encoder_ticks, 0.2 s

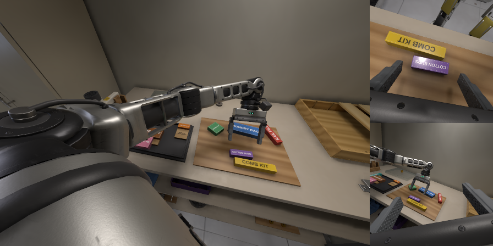R joints -4 27 62 137 -60 90 -51, 283 -287 330, 60 80 -7, 74 -52 43, 110. L joints 72 11 -66 39 -84 108 -118, 493 85 81, -52 -33 -78, -54 84 0, 102. Torso joints 376. Base. Head 42 44. Camera 101 55 473, 54 48 -69, 67 -74 0
2001,2357,2758,3601,1360,3072,1467,110,2863,2168,1296,2489,1096,3275,709,102,376,0,0,2048,2525,2548

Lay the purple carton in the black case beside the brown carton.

2001,2357,2758,3601,1360,3072,1467,110,2857,2172,1297,2501,1097,3271,717,102,376,0,0,2048,2524,2548
